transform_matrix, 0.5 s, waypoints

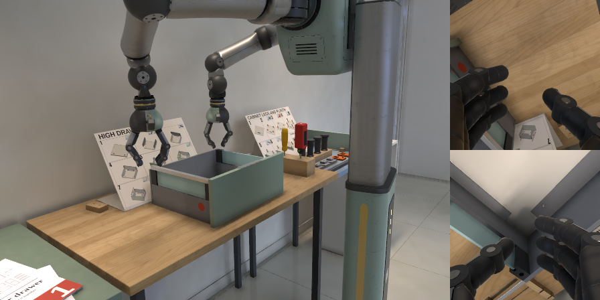R 488 -106 182, 2 2 -100, 81 59 3, 22, tips 0 -20 145, 23 19 146, 0 19 147, -23 19 146. L 434 365 240, 1 0 -100, 70 72 0, 36, tips 0 28 145, 23 -26 146, 0 -26 146, -23 -26 146. Base. Camera -284 1164 521, 49 -84 -24, -87 -50 -4
right matrix: -0.591 0.806 0.023 0.488 0.806 0.591 0.017 -0.106 0.000 0.028 -1.000 0.182; gripper: 0.022; thumb: 0.000 -0.020 0.145; index: 0.023 0.019 0.146; middle: 0.000 0.019 0.147; ring: -0.023 0.019 0.146
left matrix: -0.716 0.698 0.007 0.434 0.698 0.716 -0.004 0.365 -0.008 0.002 -1.000 0.240; gripper: 0.036; thumb: 0.000 0.028 0.145; index: 0.023 -0.026 0.146; middle: 0.000 -0.026 0.146; ring: -0.023 -0.026 0.146
base: 0.000 0.000 0.000

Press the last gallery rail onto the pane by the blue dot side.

right matrix: -0.072 0.997 0.004 0.554 0.997 0.072 -0.001 -0.285 -0.001 0.004 -1.000 0.160; thumb: 0.000 -0.021 0.145; ring: -0.023 0.018 0.146
left matrix: -0.716 0.698 0.008 0.434 0.698 0.716 -0.002 0.364 -0.007 0.004 -1.000 0.240; gripper: 0.037
